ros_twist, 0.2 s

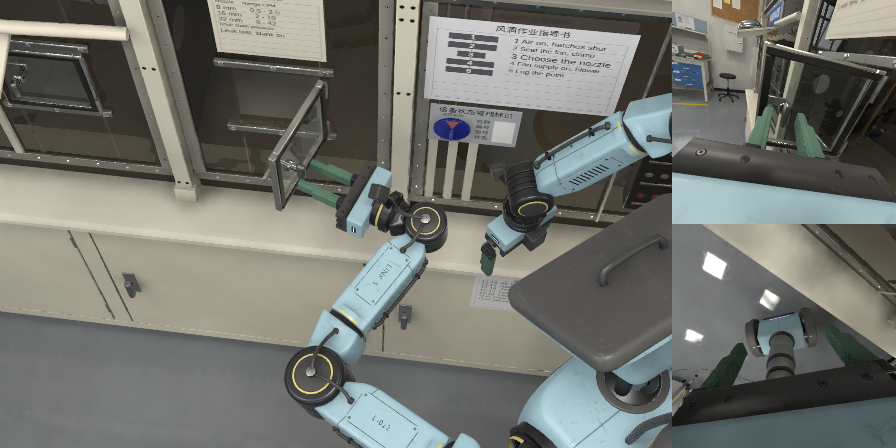R 343 -97 980, 0 0 -100, 0 -100 0, 110. L 606 131 1112, 90 43 0, 43 -90 -1, 32. Camera -173 618 2707, 38 -26 -89, -60 -80 -3

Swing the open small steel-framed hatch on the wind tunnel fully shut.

right_twist: {linear: {x: 0.000, y: 0.000, z: 0.000}, angular: {x: 0.00, y: 0.00, z: 0.00}}
right_gripper: {position: 0.110}
left_twist: {linear: {x: 0.072, y: 0.024, z: -0.001}, angular: {x: 0.00, y: 0.00, z: 0.00}}
left_gripper: {position: 0.026}
